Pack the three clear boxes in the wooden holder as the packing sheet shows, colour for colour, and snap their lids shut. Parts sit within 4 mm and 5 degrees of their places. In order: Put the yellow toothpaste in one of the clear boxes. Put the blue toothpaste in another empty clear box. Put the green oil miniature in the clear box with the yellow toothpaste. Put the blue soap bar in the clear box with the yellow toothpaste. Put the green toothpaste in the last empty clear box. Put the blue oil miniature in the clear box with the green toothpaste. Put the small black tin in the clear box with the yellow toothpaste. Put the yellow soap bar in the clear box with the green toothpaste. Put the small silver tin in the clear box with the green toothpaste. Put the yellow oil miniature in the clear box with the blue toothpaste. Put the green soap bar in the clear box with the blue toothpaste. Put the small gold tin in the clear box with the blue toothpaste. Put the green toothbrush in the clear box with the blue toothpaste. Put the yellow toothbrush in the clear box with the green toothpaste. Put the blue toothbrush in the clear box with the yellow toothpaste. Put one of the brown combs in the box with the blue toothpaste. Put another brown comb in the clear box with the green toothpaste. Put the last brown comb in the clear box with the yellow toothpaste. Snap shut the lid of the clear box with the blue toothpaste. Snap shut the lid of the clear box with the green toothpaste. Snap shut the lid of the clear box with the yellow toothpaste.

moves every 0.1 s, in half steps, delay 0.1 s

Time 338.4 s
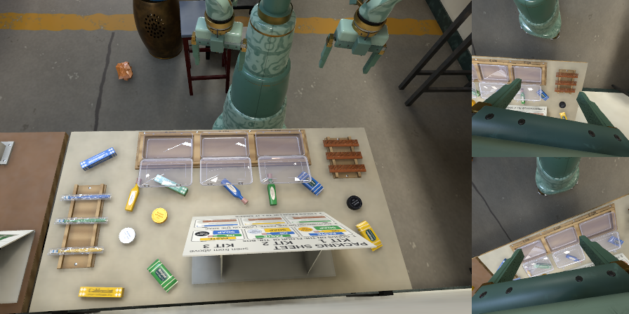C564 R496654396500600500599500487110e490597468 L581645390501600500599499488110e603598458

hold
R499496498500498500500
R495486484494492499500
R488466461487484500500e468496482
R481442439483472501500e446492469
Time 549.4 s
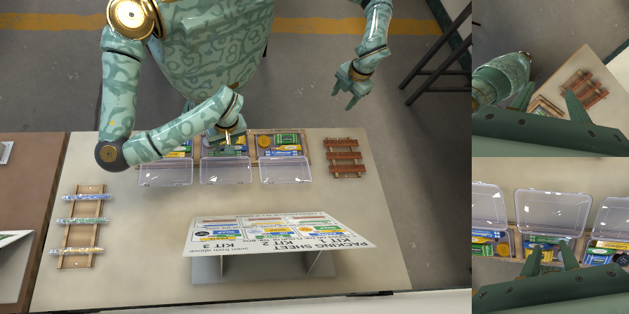C564 R496699352501600500403501475036e425657329 L599693399500600499554500416060e620643468

R400502448500550503500e379460527
R401500450501550502500e383452534
R401500450501550502500
R401500450500548500500
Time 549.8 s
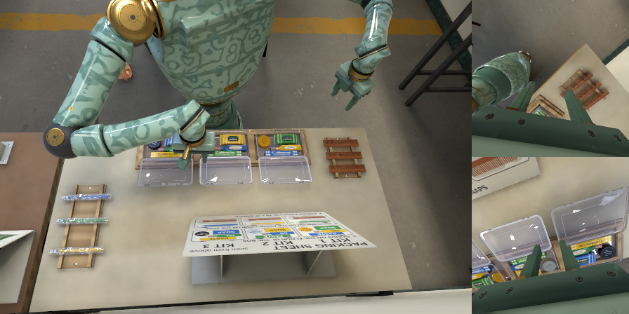C564 R475700341500600500401500513036e400646336 L599693399500600499554500416060e620643468

R401500450500548500500
R401500450500550503500
R404500450500550503500
R404498450500550500500
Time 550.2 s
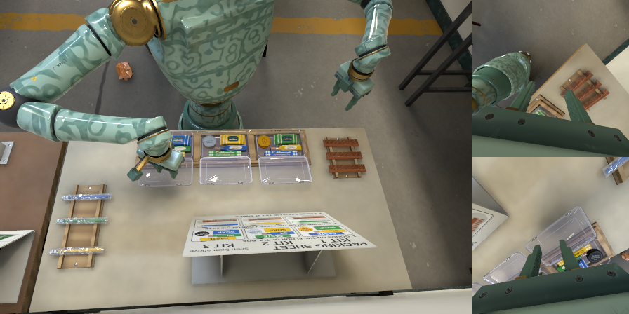C564 R454700330500600500412500548036e383628346 L599693399500600499554500416060e620643468

R404498450500548500500
R402500451500548500500
R402502451500550500500
R403502449500550500500
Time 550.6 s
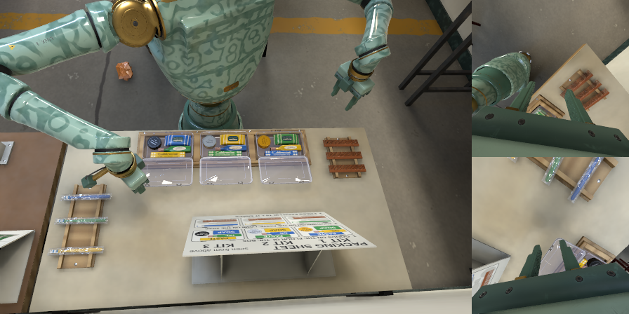C564 R433700320500600500435500576036e377612355 L599693399500600499554500416060e620643468

R403506449500550500500
R404514450500548500500e494488515
R405524452500548500500e496506505
R411528453500548500500
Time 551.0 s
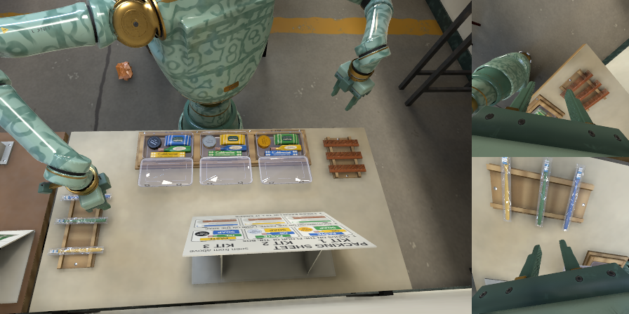C564 R412702309500600500467500594036e376609358 L599693399500600499554500416060e620643468

R428528462498540501500
R448524475500528503500
R468516484501518502500
R483510491500510500500
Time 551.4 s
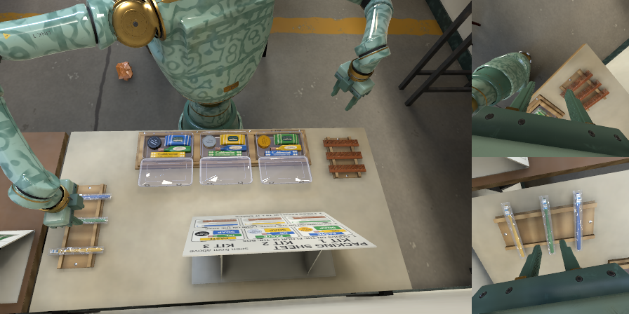C564 R398707302500600500491500600036e376611357 L599693399500600499554500416060e620643468

R493504498
R497500500498502501500
hold
hold
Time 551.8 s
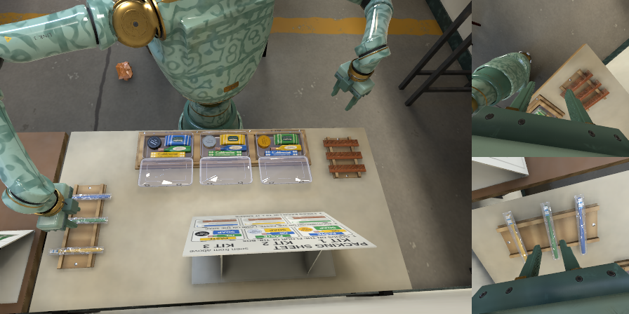C564 R396708301500600500496500600036e376612357 L599693399500600500554500416060e620643468

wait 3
R503498500
hold
hold
R500500500
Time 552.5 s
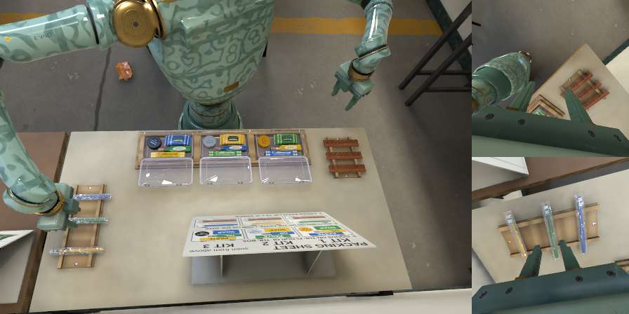C564 R396708301500600500496500600036e376612357 L599693399500600500554500416060e620643468

hold
R498506501
R496544505500502500500
R492578509
R495568506500502500500
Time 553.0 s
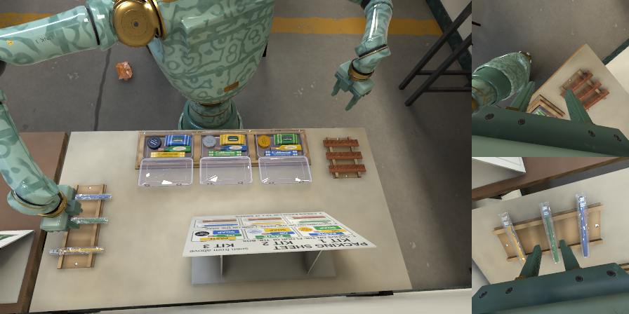C564 R396717301500600500497500600036e377616354 L599693399500600499554500416060e620643468

R497536502
R500512503
R500504503
hold
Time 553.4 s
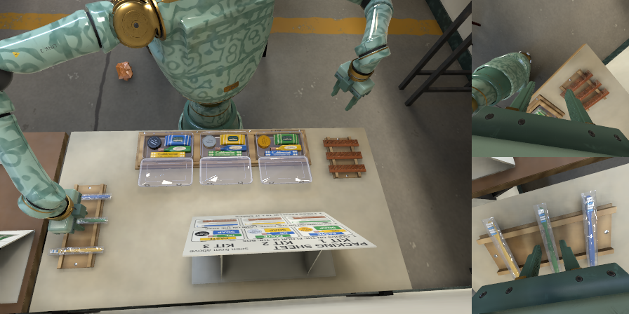C564 R395722302500600500498500600036e378619353 L599693399500600499554500416060e620643468

hold
R500500500500500500473
hold
hold
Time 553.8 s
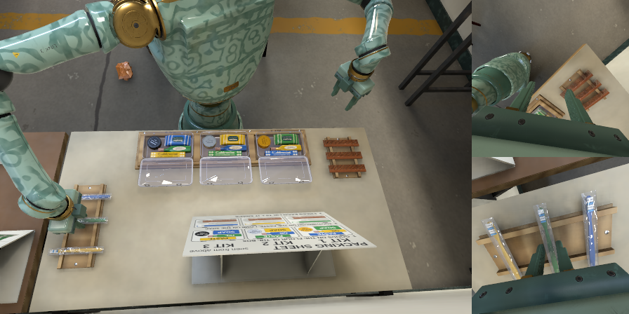C564 R395722302500600500498500600019e378619353 L599693399500600500554500416060e620643468

hold
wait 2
R500474500
R505452504
R542450518
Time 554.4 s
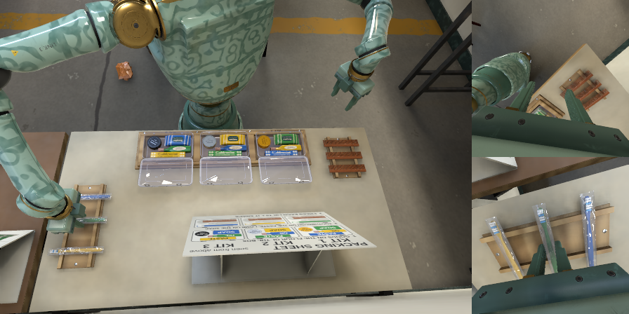C564 R395717302500600500498500600019e377616354 L599693399500600500554500416060e620643468

R580456532
R598460539
R600464542
R600468542
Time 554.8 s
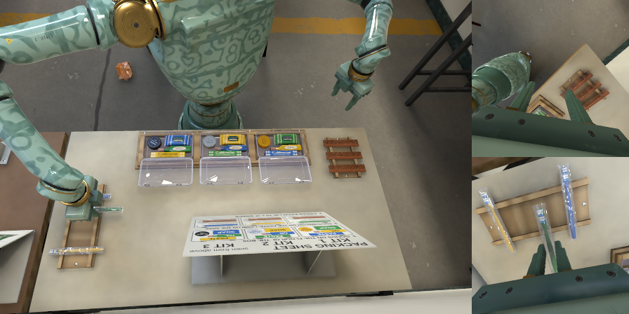C564 R415709309499600500498500600019e377612355 L599693399500600500554500416060e620643468

R603472542
R603480542
R604488544
R604494544500500500500
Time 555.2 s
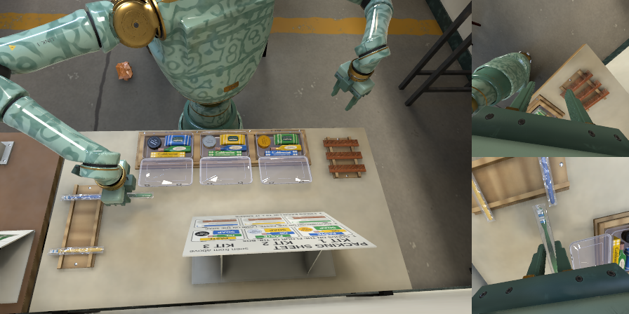C564 R437704318500600500498500600019e379620351 L599693399500600500554500416060e620643468

R604498544497500500500
R606502543492500499500
R604502541484500499500e560586457
R603502539479500499500
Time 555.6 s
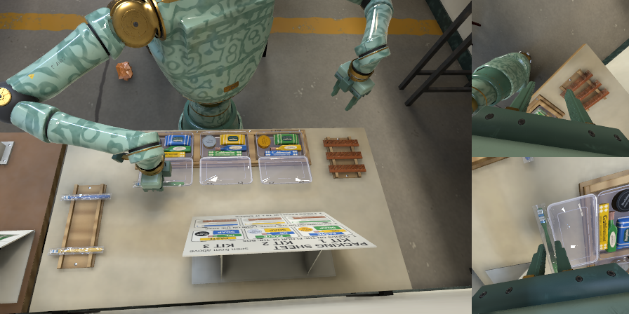C564 R459705327500600494497506600019e389639342 L599693399500600500554500416060e620643468

R605502538476500498500
R606502540476500498500
R608500539475500497500
R606498540475498497500
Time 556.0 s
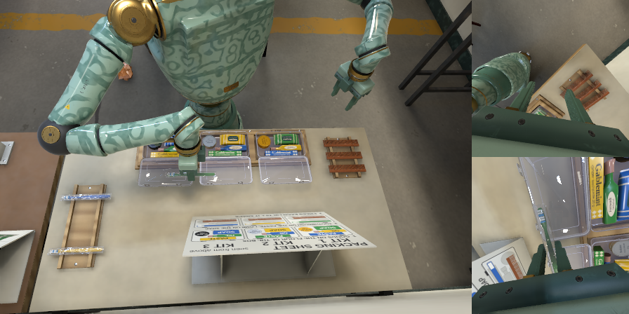C564 R479705334500598479497521598019e404652335 L599693399500600500554500416060e620643468

R605498538476500498500
R606500540479500499500
R607500544482500499500e649498484
R605500545489500499500e646472487
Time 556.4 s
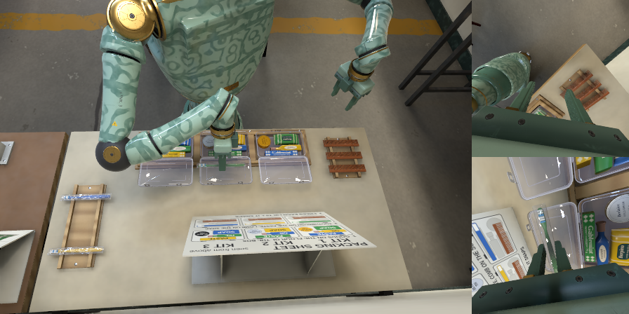C564 R505705344501592461497539592019e442661329 L599693399500600500554500416060e620643468

R604500547e634474501
R602502548e617492521
R602502548e606502537
R604502547e599506547
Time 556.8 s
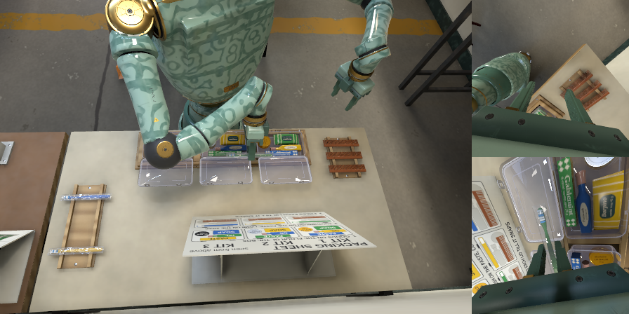C564 R527706353501591459497541591019e469658332 L599693399500600500554500416060e620643468

R602502548e591510553
R587502542e573510552
R570502532e555508546
R547500522e533506533
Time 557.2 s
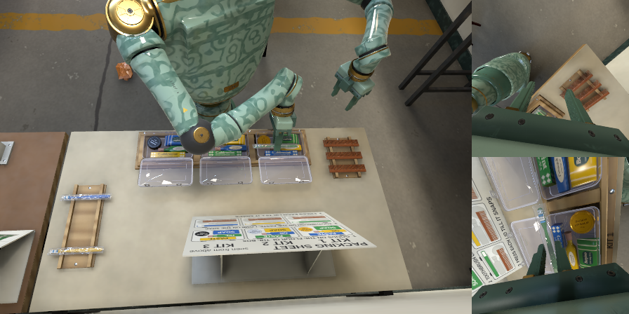C564 R546706361501591458497542591019e486659343 L599693399500600500554500416060e620643468

R524500512
R509500506
hold
hold
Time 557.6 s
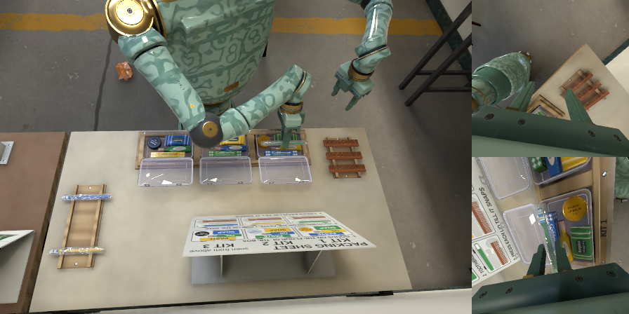C564 R550706363502591459497541591019e489659346 L599693399500600500554500416060e620643468

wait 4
R497500500
hold
hold
hold
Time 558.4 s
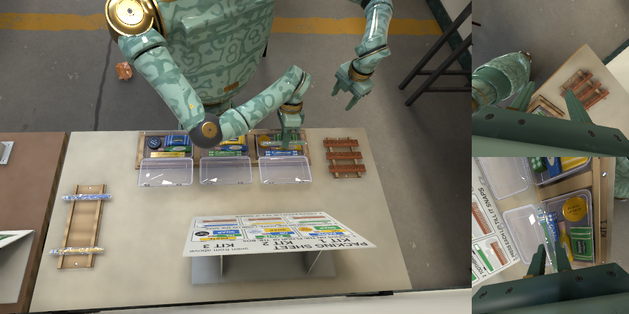C564 R550707363502591459497541591019e488659345 L599693399500600500554500416060e620643468

R499518496
R500536490501498502500
R500538487
R501528492500500500500
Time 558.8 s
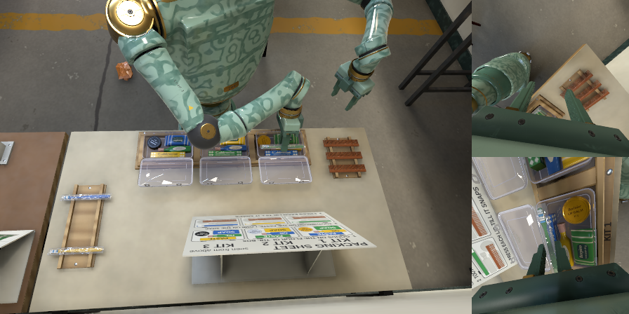C564 R550712361501592460496540591019e487663347 L599693399500600500554500416060e620643468

R500518497
R498510501500500500510
R499502498500500500505
hold
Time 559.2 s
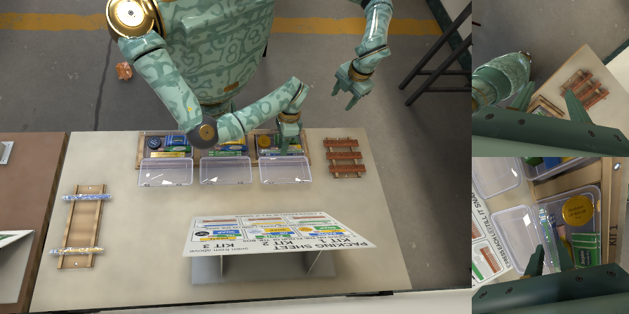C564 R550715360501592460496540591024e486665347 L599693399500600499554500416060e620643468

R500498500
hold
hold
R499496498
R500486500
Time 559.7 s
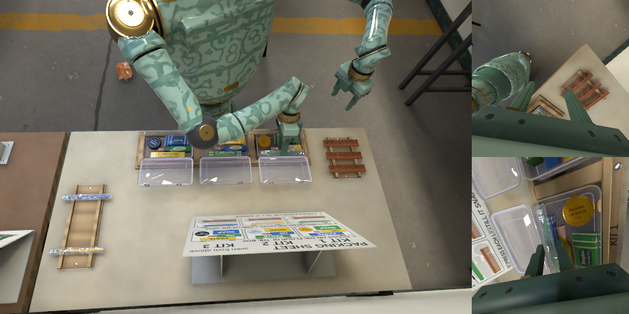C564 R550715360501592460496540591024e486664347 L599693399500600500554500416060e620643468

R500478503
R499484506
hold
hold
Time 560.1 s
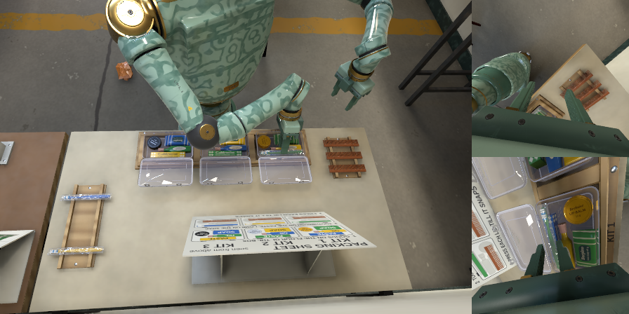C564 R550712361501592460496540591024e487663347 L599693399500600500554500416060e620643468

hold
R500492500499500498500
R495484496
R465466481502500499500
R432450464507500500500
